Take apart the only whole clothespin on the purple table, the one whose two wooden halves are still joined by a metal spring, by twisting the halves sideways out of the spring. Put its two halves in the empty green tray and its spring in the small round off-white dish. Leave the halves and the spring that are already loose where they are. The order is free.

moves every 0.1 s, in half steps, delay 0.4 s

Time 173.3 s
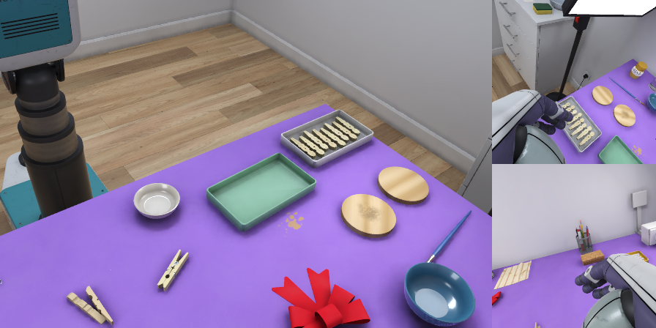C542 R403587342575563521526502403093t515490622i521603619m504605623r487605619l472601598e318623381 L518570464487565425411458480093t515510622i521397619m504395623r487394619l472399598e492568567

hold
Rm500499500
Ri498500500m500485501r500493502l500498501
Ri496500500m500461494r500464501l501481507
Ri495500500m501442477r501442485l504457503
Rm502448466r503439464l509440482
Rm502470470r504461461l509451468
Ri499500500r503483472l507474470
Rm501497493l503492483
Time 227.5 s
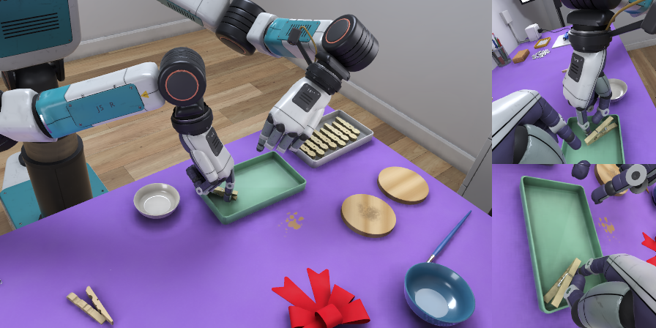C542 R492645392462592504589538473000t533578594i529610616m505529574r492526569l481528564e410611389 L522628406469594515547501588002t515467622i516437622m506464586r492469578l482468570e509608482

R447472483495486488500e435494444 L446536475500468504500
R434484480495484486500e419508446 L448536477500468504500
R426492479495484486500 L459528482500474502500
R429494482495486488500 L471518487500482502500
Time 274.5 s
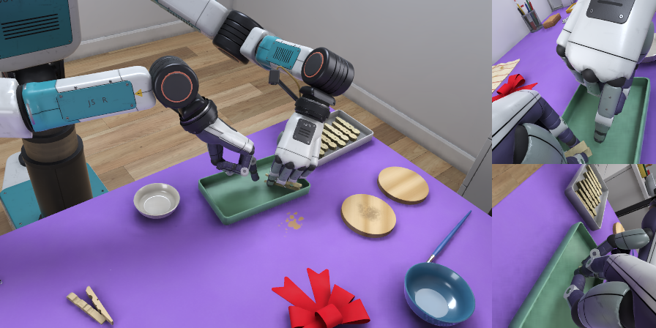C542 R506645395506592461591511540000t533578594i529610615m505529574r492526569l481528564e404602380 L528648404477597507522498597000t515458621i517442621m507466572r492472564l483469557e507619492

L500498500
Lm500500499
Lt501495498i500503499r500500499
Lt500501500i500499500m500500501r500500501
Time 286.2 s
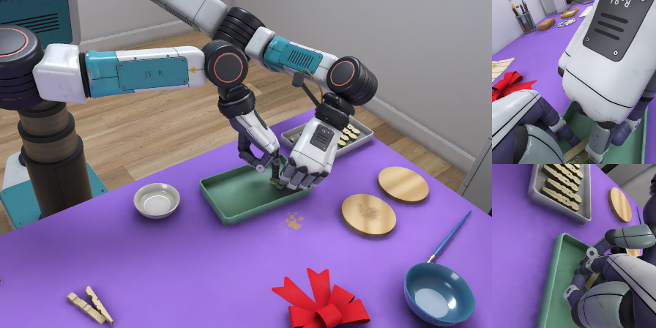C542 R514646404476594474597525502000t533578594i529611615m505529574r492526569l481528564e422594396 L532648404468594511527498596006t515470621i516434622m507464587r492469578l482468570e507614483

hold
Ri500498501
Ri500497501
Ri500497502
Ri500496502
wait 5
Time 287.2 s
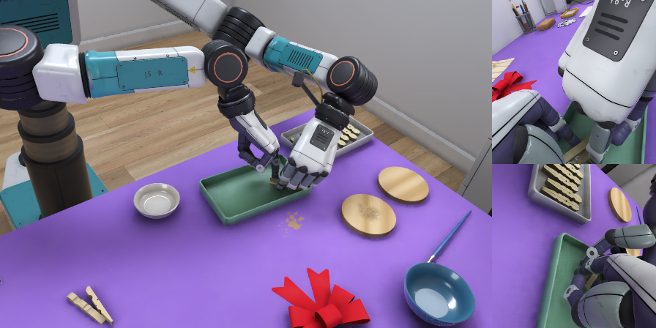C542 R514646404477594474597525502000t533578594i529611615m505529574r492526569l481528564e422594396 L532648404468594511527498596006t515470621i516434622m507464587r492469578l482468570e507614483

hold
R492500495501488490500
R487498493502478480500
R487496489496474482500i500501500
R491498491489474487500i500502499
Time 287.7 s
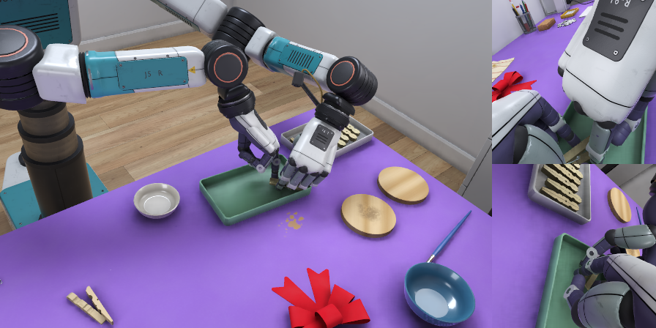C542 R514646404477594474597525502000t533578594i529610616m505529574r492526569l481528564e422594396 L532648404468594511527498596006t515470621i516434622m507464587r492469578l482468570e507614483

R493500491485476489500
R491500489485476489500 L500500500
R491498489483476488500
R491500489483476490500
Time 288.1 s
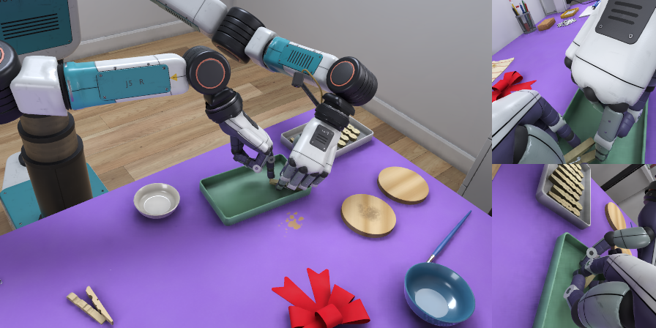C542 R513646402490595471598514515000t533578594i529608617m505529574r492526569l481528564e415596388 L532648404468594511527498596006t515470621i516434622m507464587r492469578l482468570e507614483

R491500489485476491500
R491500487487476491500
R493500493491486493500
R498500498496496498500
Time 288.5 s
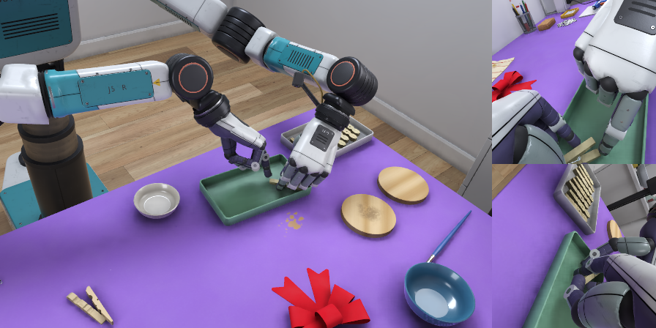C542 R512646400503592461595509529000t533578594i529610616m505529574r492526569l481528564e410597383 L533648404468594511527498596006t515470621i516434622m507464587r492469578l482468570e507614483

hold
hold
hold
hold
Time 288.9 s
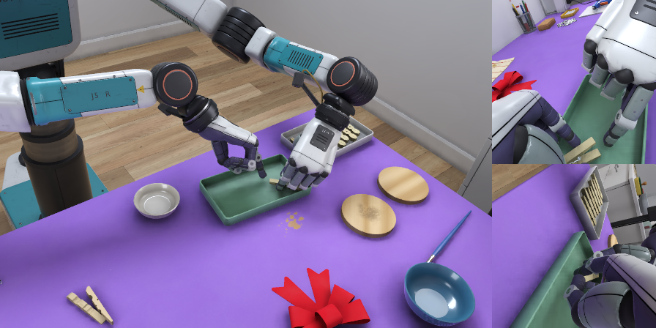C542 R510646397518586452589507545000t533578594i529610616m505529574r492526569l481528564e405598379 L533648404468594511527498596006t515470621i516434622m507464587r492469578l482468570e507614483

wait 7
L500500502i499496501
L500500504t500496500i499500500
L500500504i500502500
L500500504i501504500
hold
Lt500500501i500503500
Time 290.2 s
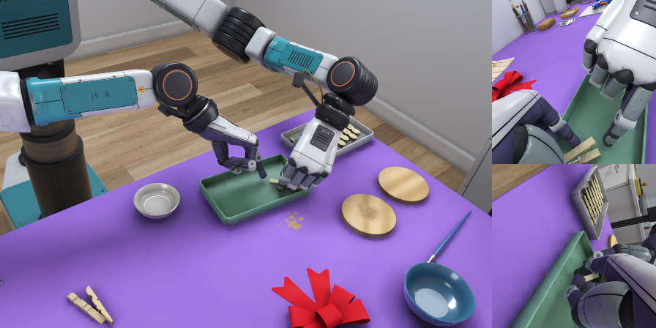C542 R511646397518586452589507545000t533578594i529610616m505529574r492526569l481528564e405598380 L533648404468594511527498596006t515470621i516434623m507464587r492469578l482468570e507614483

Lt500496499i500505499m500500499r500500499l501500500
Lt500500501i500501500m499500500r499500500l500500501
Lt500498499i500503499
Lt500493498i501507499m500501497r500501497l501500498
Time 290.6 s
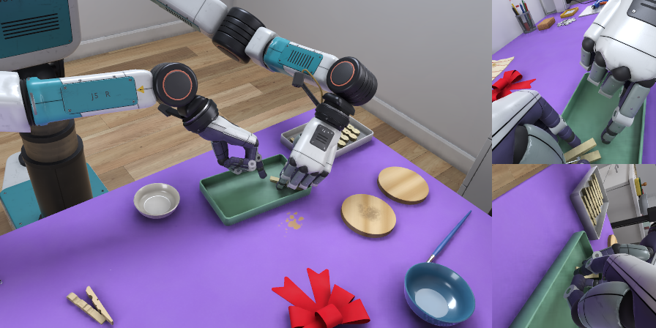C542 R511646397518586452589507545000t533578594i529610616m505529574r492526569l481528564e405598380 L533649405468594511527498596002t515466621i516436623m507464587r492469578l482468570e507615484

Lt500501500i500500501m501500500r500500499l501500500
Li499494501m500500501
Li499493501m500500501r500500499l500500501
R500498504502504502500 Li500501500m500500501r500500501l500499501
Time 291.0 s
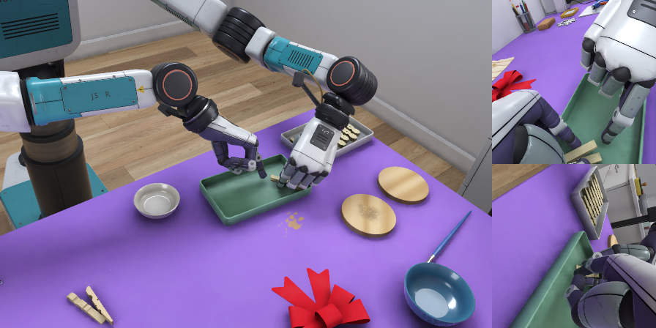C542 R511646397518586452589507545000t533578594i529610616m505529574r492526569l481528564e405598380 L533648405468594511527498596000t515465622i516438622m506464587r491469578l482468571e507615484

R499498510507514509500 L500496502t499502501i500503500
R503498514513522513500 L500496502498500502500
R503498516515526515500e530486523 L502496500494500501500i500501500
R503498516513526515500 L502498500494500501500r500500499
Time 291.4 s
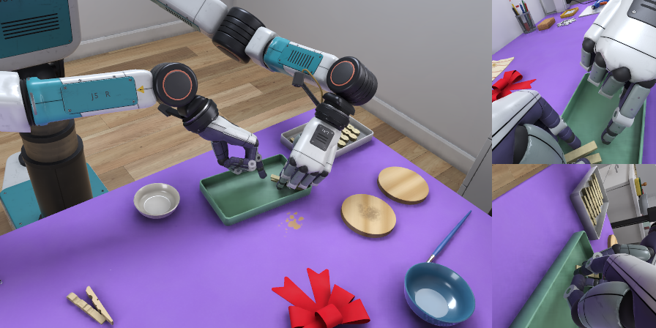C542 R511646397518586452589507545000t533578594i529610616m505529574r492526569l481528564e405598380 L533648405468594511527498596000t516465621i516436622m506464586r491469578l482468570e507615484

R503498516513526515500 Lt500499500
R501502514511522513500
R501504506505512507500
R500508502502504502500
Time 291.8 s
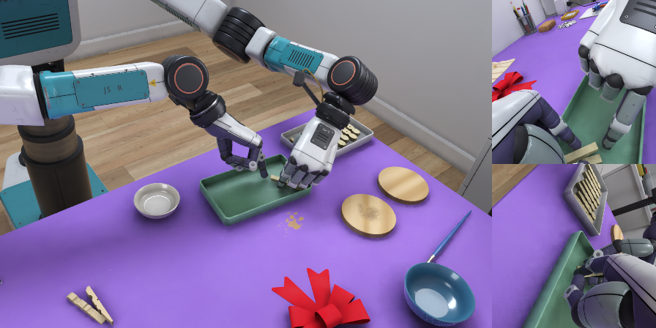C542 R510647399506590457593511535000t533578594i529610616m505529574r492526569l481528564e410597383 L533648405467594510527499596001t515467622i516438622m507464587r491469579l482467570e507615484

R498512502500500504500
R498516502497500506500
R496522500497500508500
R494526497497500510500
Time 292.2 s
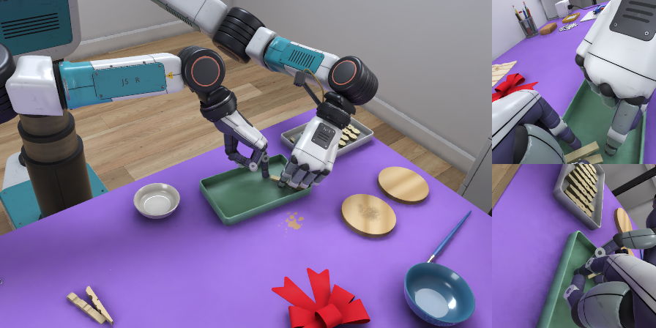C542 R510647403490593465596518519000t533578594i529610616m505529574r492526569l481528564e415596388 L533648405467594508527501596001t515467622i516438622m507464587r491469578l482467570e507615484

hold
hold
Ri504499501
hold
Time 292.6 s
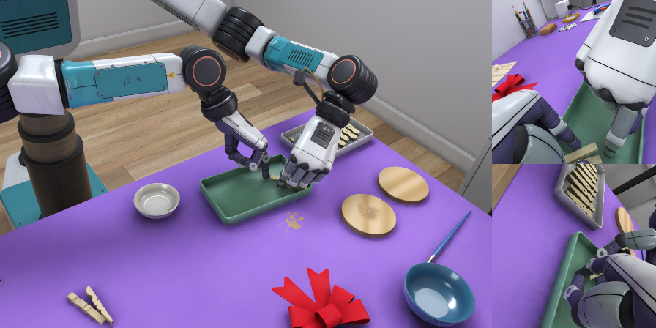C542 R510647403489593465596519519000t533578594i526610616m505529574r492526569l481528564e415596388 L533648405467594508527501596000t515466622i516438622m507464587r491469578l482467570e507615484

Ri505499501 L504500498
L506502499
R498524496495500512500i506500500 L504502498
Ri506498500
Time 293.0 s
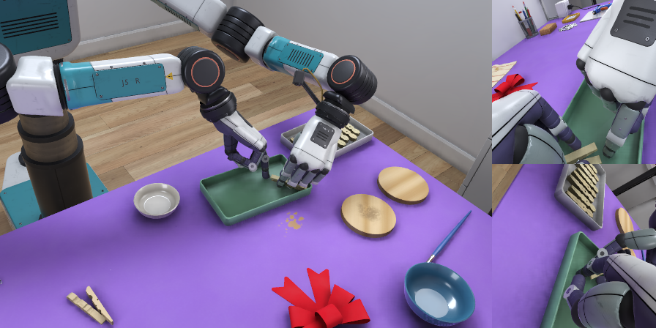C542 R510648403489593466596518519000t533578594i525611615m505529574r492526569l481528564e415596388 L533648405467594508527501596000t515466622i516438622m507464587r491469578l482467570e507615484

Ri506496501 L502500498
Ri507494502
Ri507493503
hold
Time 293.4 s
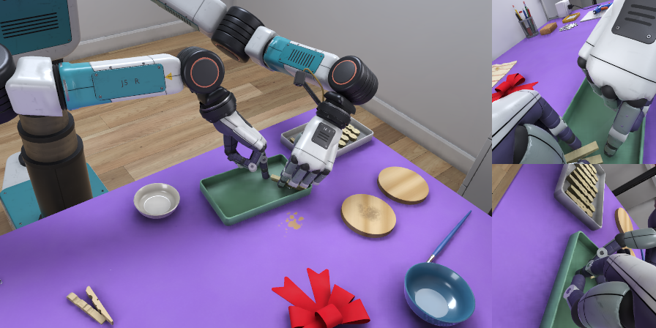C542 R510648403490593466597518519000t533578594i526611616m505529574r492526569l481528564e415596388 L533648405467594508527501596000t515466622i516438622m507464587r491469578l482467570e507615484

Ri508492503
Ri507490504 L502500498
Ri507489504 L505502494
Ri508489504 L507502493
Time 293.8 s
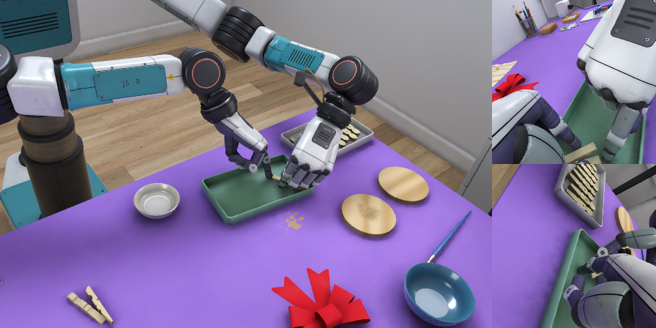C542 R510648403489593465597518519000t533578594i527616613m505529574r492526569l481528564e415596388 L533648404467594508527501596000t515466622i516438622m507464587r491469578l482467570e507614484

Ri508488504
Ri508488504 Lt500500499
Ri507487505
Ri507485505
Ri507484506 Lt500497500i500503499
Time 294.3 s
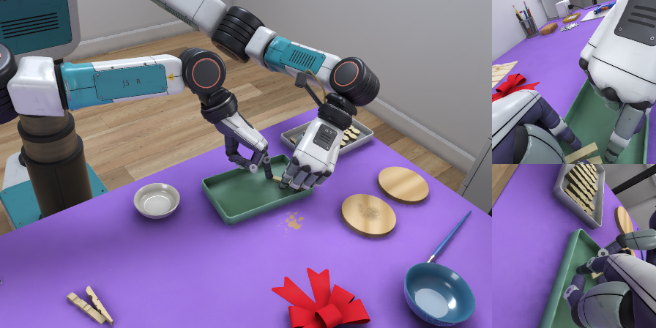C542 R511648403489593465597518518000t533578594i528615613m505529574r492526569l481528564e415596388 L534648403467594508527501596000t515466622i516438622m507464587r491469578l482467570e507614482

Ri507485505 Lt500496500i501505499
Ri507485505 Li501503499
Ri506483506 Lt500496500i499492501
Lt500497499i499496501
Ri505483505 Lt501486494i501509498m500501497r500501497l501501498
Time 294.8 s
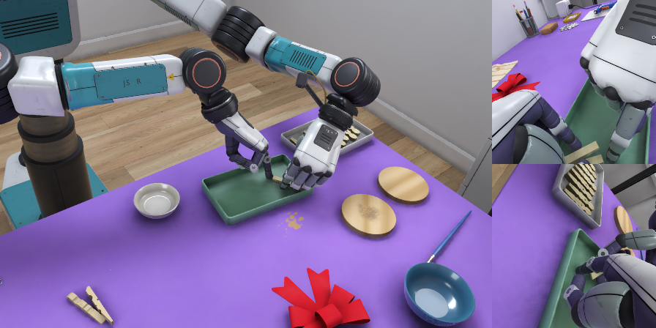C542 R511648403489593465597518518000t533578594i529614614m505529574r492526569l481528564e415596388 L534648403467594508527501596000t515465622i516440622m507464587r491469578l482467570e507614482

Lt503477489i504524493m500502496r500501496l501501496
Ri504484505 Lt503477488i504524492m500502496r500501496l502501496
Lt501484494i502515496m500502496r500501496l502500496
Lt500488496i500509497m500502496r500501496l502500496
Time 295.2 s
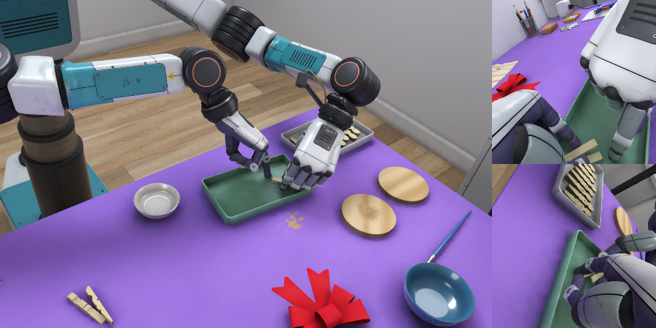C542 R511647403490593465597518518000t533578594i530612615m505529574r492526569l481528564e415596388 L534648403467594508527501596000t515462622i516436622m507464587r491469578l482467570e507614482

Lm500502496r500501496l501501496
Lt501487495m500502496r500501496l501501496
Ri503488503 Lm500502496r500501496l500501496
Ri503489503
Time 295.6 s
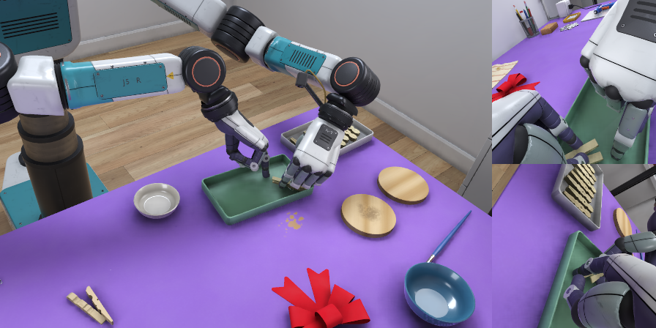C542 R511647403490593466597517519000t533578594i530609616m505529574r492526569l481528564e415596388 L534648404467594508527501596000t516459621i517440622m506465584r492470574l483468565e507614482

L504504498m500501496r500501496l500500497
R490528497i502489503 L506504499t502484493i502512496m501501496r500500496
Ri502490503 L506504499t502482491i503515495m501501496r500500496
L506504497t501480490i503519493m500501496r500500497
R490526495 L508504497t501478489i503523492m500501496r500500497
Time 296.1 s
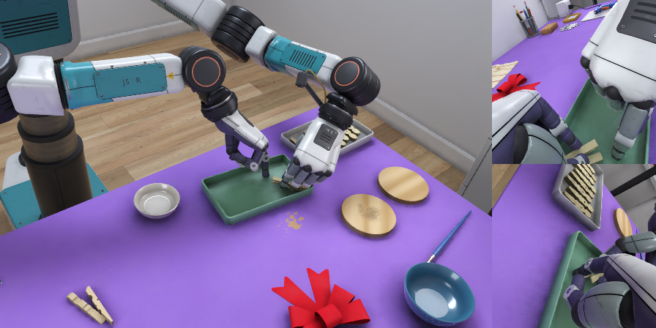C542 R511647403490593466597517519000t533578594i530608616m505529574r492526569l481528564e415596388 L534648403467594508527501596000t516460621i516440622m506466581r492471569l483470559e507613482

Lt501476487i504525490m500501496
Ri503489504 L506502499t501475486i502527489m500501496
Lm500500496r500499498
hold
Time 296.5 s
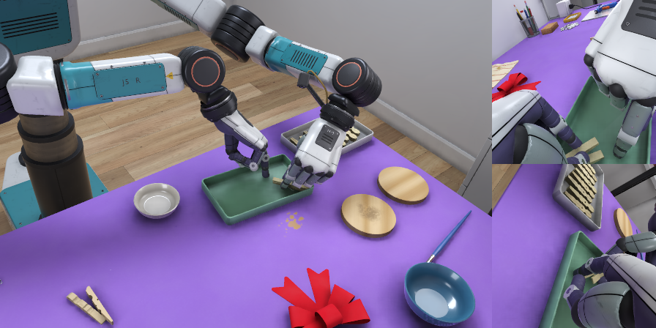C542 R511647403490593466597517519000t533578594i529609616m505529574r492526569l481528564e415596388 L535648403467594508527501596000t518458621i517439622m507467577r492472566l483469557e507613481

R494526497
Ri502489504
L506504497
R492526497 L508504497
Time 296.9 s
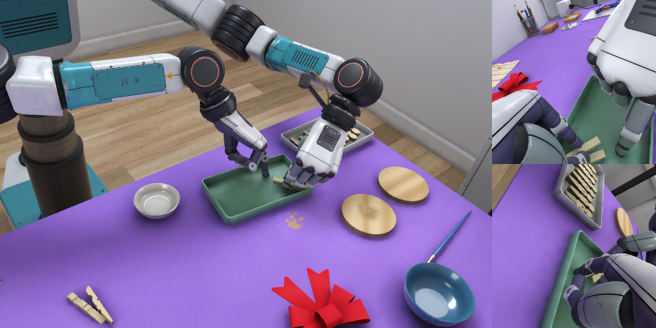C542 R510647403490593465597518519000t533578594i530611616m505529574r492526569l481528564e415596388 L535648403467594508527501596000t518458621i518440622m507468572r492472565l483469557e507612481

Ri503490503 L510504497
Ri503490503 L510504499
L510504499
Ri503488504 L510504499
hold
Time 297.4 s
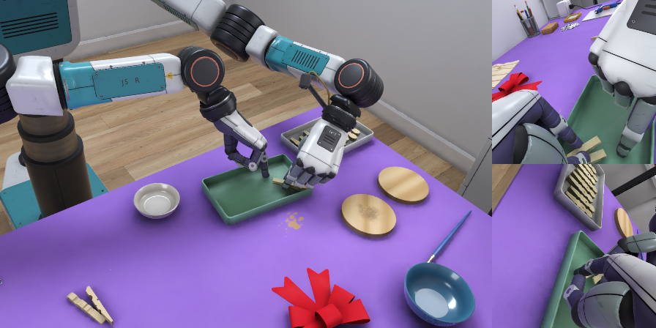C542 R510647403490593465597518519000t533578594i529610616m505529574r492526569l481528564e415596388 L535648403467594508527501596000t518458621i518440622m507468570r492471564l483469557e507612480

hold
Ri503487504 L504504500
L500504500
R494516497497500510500i503486504 L500502502t497475486
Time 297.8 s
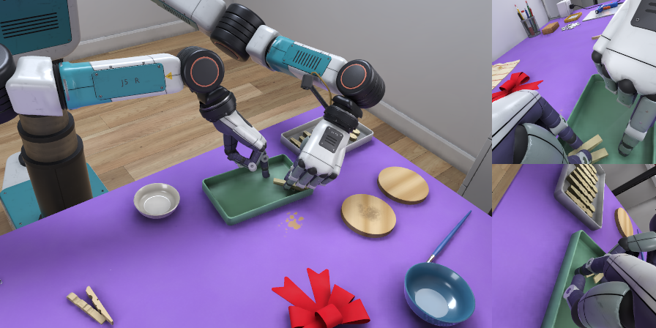C542 R510647403490593465597518519000t533578594i528612615m505529574r492526569l481528564e415596388 L536648403466594508527502596000t521458621i518440622m507468570r492471564l483469557e507611479

R494508497497500508500 L498502502
R496500500497500508500
R498494500499502506500i502487504
R502492502503510508500
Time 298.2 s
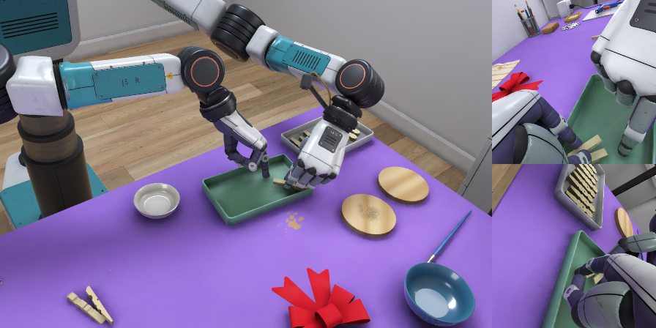C542 R510647403490593465597518519000t533578594i528611615m505529574r492526569l481528564e415596388 L536648403467594508527501596000t520458621i518440622m507468570r492471564l483469557e507612479

R504492504509520511500i501495501
R506494505511526511500i498507498
R506496505511528509500i497511497
R504496504511528509500i497511497e520488520
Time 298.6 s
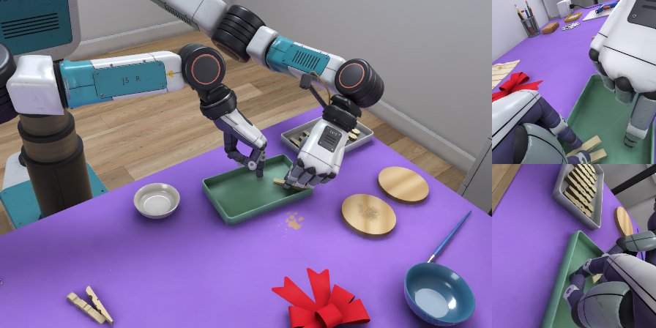C542 R510646403487593467597519517000t533578594i531598619m505529574r492526569l481528564e415596388 L536648403467594508527501596000t519458621i517440622m507468570r492471564l483469557e507612480

R504496504511528509500i499507498e520478520
R504494502511528509500i500505498
R504494502509526509500i500503499e518484522
R502498504506514505500
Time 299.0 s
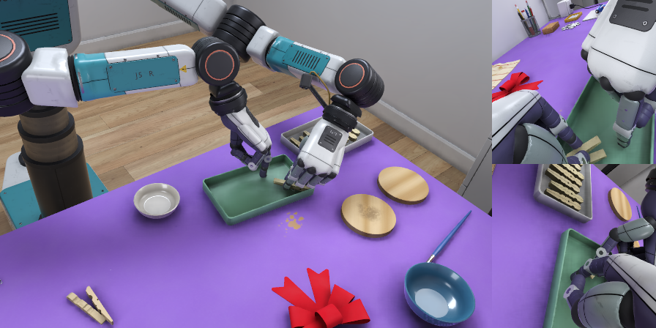C542 R510645405475594479597526500000t533578594i529604618m505529574r492526569l481528564e419595392 L536648403467594508527501596000t518458620i517440622m507468570r492471564l483469557e507612480

R502498500502504500500
hold
R500500500500500500500
R502502502
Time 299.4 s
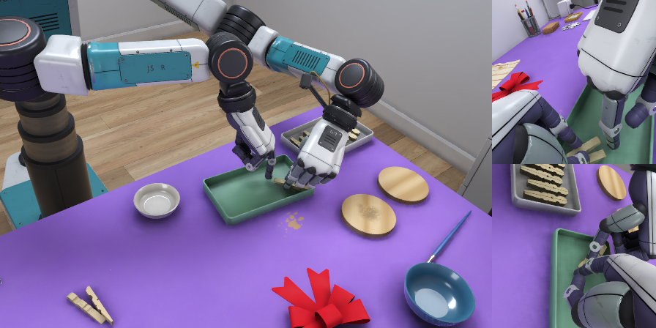C542 R511644406465593492593533483000t533578594i529610616m505529574r492526569l481528564e424591397 L536648403467594508527501596000t518458620i517440622m507468570r492471564l483469557e507612480

R508502503
R514504501
R514504499
R512502497
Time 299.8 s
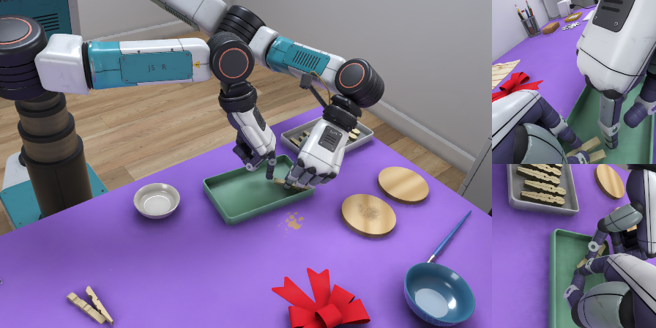C542 R511644406466594492593533483000t533578594i529610616m505529574r492526569l481528564e424590397 L536648403467594508527501596000t518458620i517440622m507468570r492471564l483469557e507612480

R512500495
R511502495
R506502499
hold
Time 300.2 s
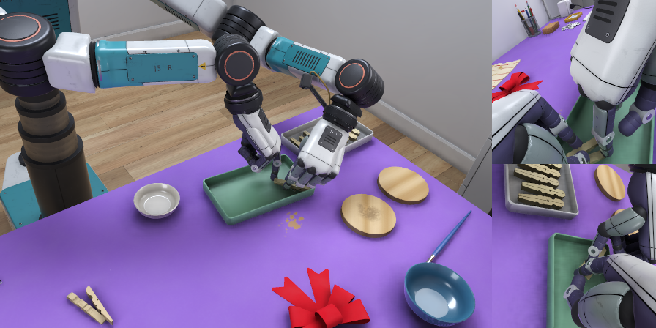C542 R513645406466594492593533483000t533578594i529610616m505529574r492526569l481528564e426590400 L536648403467594508527501596000t518458620i517440622m507468570r492471564l483469557e507612480

Ri500502499 Lt499476487
hold
hold
R500502498i500503499
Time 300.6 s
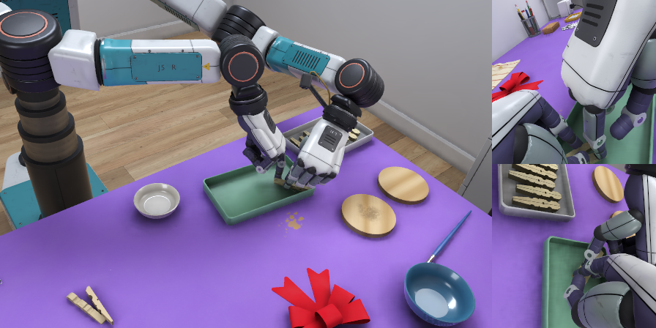C542 R516645406466594492593532483000t533578594i529609616m505529574r492526569l481528564e428590403 L536648403467594508527501596000t517458620i517440622m507468570r492471564l483469557e507612480

R500504496
R500504496
R500506496
R498510498500500504500i500502499
R498512498
R498512498499502506500
R496512498
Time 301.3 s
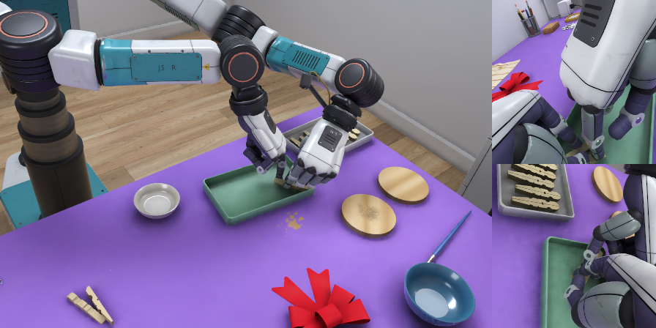C542 R516645405466594492593532483000t533578594i529610616m505529574r492526569l481528564e428590403 L536648403467594508527501596000t517458620i517440622m507468570r492471564l483469557e507612480

hold
hold
L498504498
R496514498
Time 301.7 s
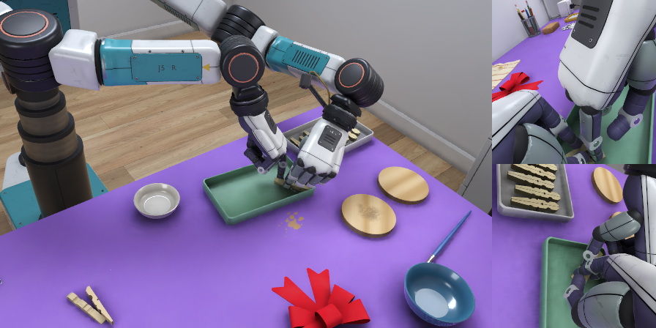C542 R516645405466594493593532483000t533578594i529610616m505529574r492526569l481528564e428590404 L536648403467594508527501596000t517458620i517440622m507468570r492471564l483469557e507612480

L498504496
L499504494
R496516498499500508500 L499504494
R494516497i500501500 L499504494
R494518497 L499506492
hold
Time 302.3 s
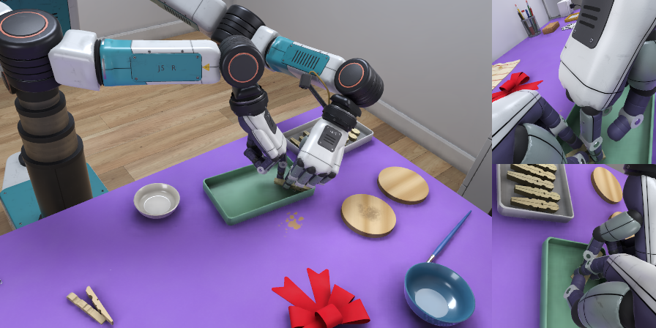C542 R516645405467594493593532483000t533578594i529611615m505529574r492526569l481528564e428590403 L536648403467594508526501596000t517458621i517440622m507468570r492471564l483469557e507612480

R494518497501502510500i501502499
hold
Ri502502499
Ri502501499
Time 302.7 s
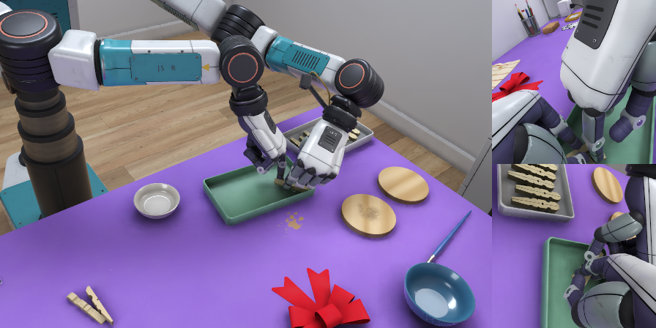C542 R516645405467594492593531483000t533578594i528611616m505529574r492526569l481528564e428591403 L536648402467594508527501596000t517458621i517440622m507468570r492471564l483469557e507612479

R496518498 L499506494
R496518498501500508500
R496518500503500508500i502499500 L499506492
R496518500505500507500 L497506492
R496518502507500507500 L497506492
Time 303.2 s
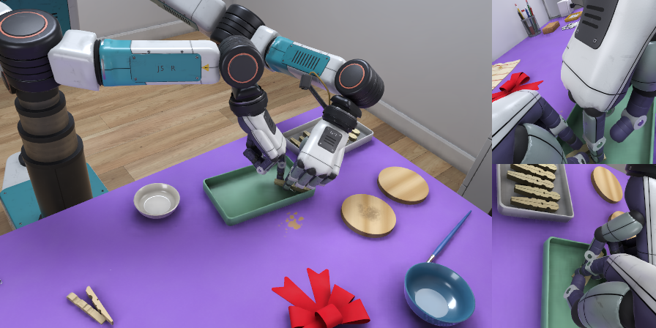C542 R516645405467594493593532483000t533578594i528612615m505529574r492526569l481528564e428591403 L536648402467594508526501596000t517459621i517441622m507468570r492471564l483469557e507612479

R496518502507500507500i503498501
R496518502505500507500 L497506492
R496518504503500508500 Lt501473486i503524490
hold
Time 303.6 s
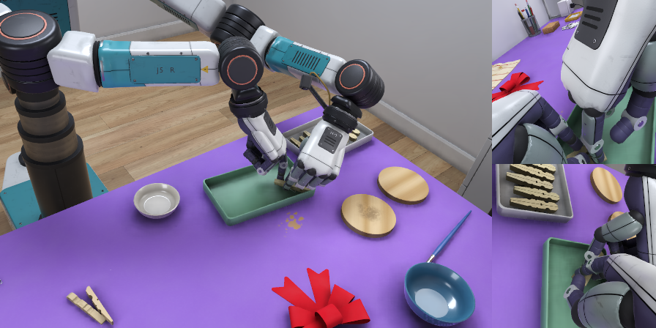C542 R516645405467594494593532484000t533578594i528611615m505529574r492526569l481528564e428591403 L536648402467594508526501596000t517459621i518441622m507468570r492471564l483469557e507612479

Ri504499500 L497508492
Ri505499500
hold
R494520501503498508500i504497501 L499506494
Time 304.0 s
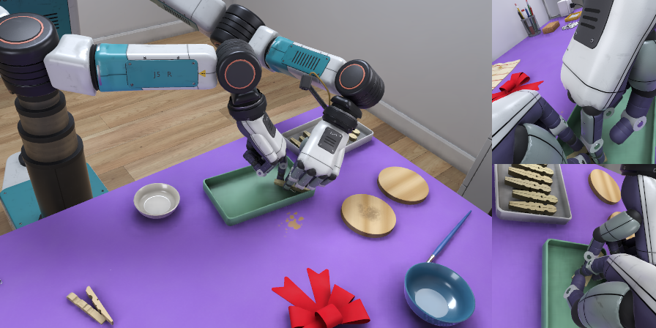C542 R516645405469595498594531484000t533578594i527610615m505529574r492526569l481528564e427592402 L536648402467594508527501596000t517460621i518442622m507468570r492471564l483469557e507611479

R496512502505498507500i500499501
R496514504506498505500i499498501 L498506496
R495514506504500504500i499499501
R495514506504500504500 L498504496
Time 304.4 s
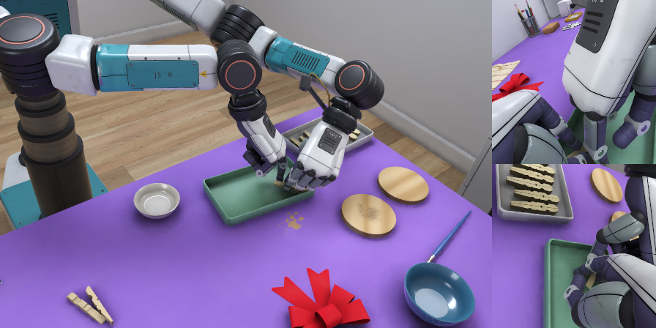C542 R516646405468595499594531484000t533578594i530610615m505529574r492526569l481528564e427592403 L535648401467594508527501596000t517460621i517442622m507468570r492471564l483469557e507611478

R497516506505498507500 L498504496
Ri501499500
hold
Ri502499500
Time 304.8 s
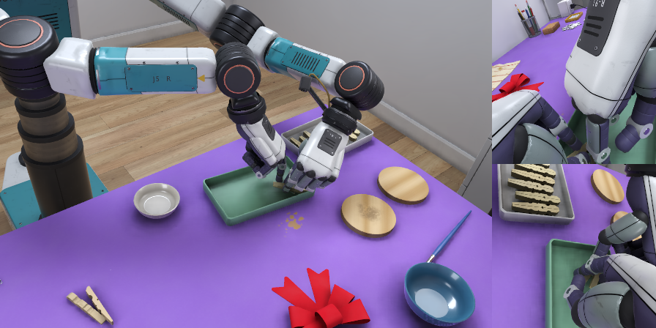C542 R516646406469595502594531486000t533578594i529610616m505529574r492526569l481528564e427593402 L535648400467594508527501596000t518459621i517441622m507468570r492471564l483469557e507611478

hold
L502504498
Ri502498501 L504504500
L506504501t498474486
